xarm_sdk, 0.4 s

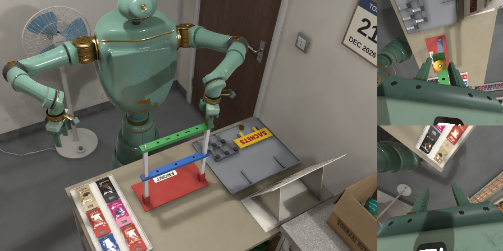R 399 -410 352, 1 0 -100, 87 -49 0, 55. L 520 175 401, 0 0 -100, 97 -25 0, 41. Base. Camera 1577 -382 1543, -65 29 -70, 34 94 7
right.set_servo_cartesian([398.5, -410.5, 351.9, 179.7, -0.3, 60.4])
right.set_gripper_position(425)
left.set_servo_cartesian([519.6, 175.3, 400.9, 179.8, 0.0, 75.8])
left.set_gripper_position(320)
base.move(0.0, 0.0, 0.0)

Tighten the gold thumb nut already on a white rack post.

right.set_servo_cartesian([398.7, -410.8, 351.7, 179.7, -0.3, 60.4])
left.set_servo_cartesian([519.7, 175.4, 401.5, 179.7, 0.4, 131.6])
base.move(0.0, -0.1, 0.0)
